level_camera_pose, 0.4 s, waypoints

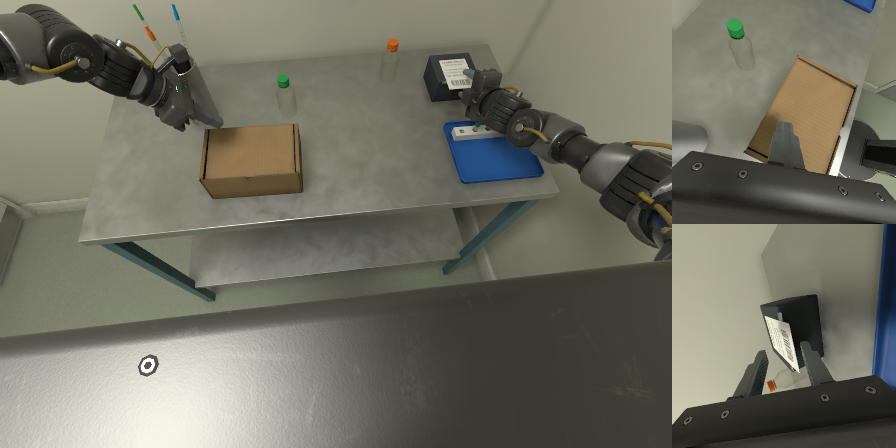R 348 596 692, -11 41 91, 5 91 -41, 46. L -268 534 502, 54 82 20, 34 0 -94, 0. Base. Camera 688, 0 91 42, 100 0 0
R587649423489541591505591459046 L433633376554582520534500406000 B500500500

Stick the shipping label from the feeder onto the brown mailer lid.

R587650425489541591505591459006 L433633375
